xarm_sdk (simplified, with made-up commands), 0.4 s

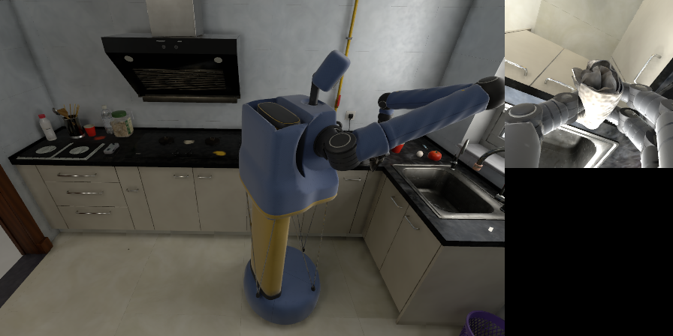R 591 1 1019, 16 -1 -99, -1 100 -1, 17, tips 0 -10 176, 15 33 178, -15 26 179. Base. Camera -622 -957 1754, 31 79 -53, 93 -36 1
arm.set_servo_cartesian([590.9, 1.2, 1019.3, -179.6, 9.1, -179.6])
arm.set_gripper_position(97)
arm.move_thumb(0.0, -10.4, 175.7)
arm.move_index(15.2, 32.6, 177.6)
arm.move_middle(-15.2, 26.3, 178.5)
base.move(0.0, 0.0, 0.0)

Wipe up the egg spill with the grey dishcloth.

arm.set_servo_cartesian([591.1, 0.6, 1019.4, -179.8, 9.1, -179.5])
arm.set_gripper_position(12)
arm.move_thumb(0.0, -3.0, 172.6)
arm.move_index(15.2, 28.2, 176.6)
arm.move_middle(-15.2, 17.1, 175.6)
base.move(-84.8, -10.4, 8.7)
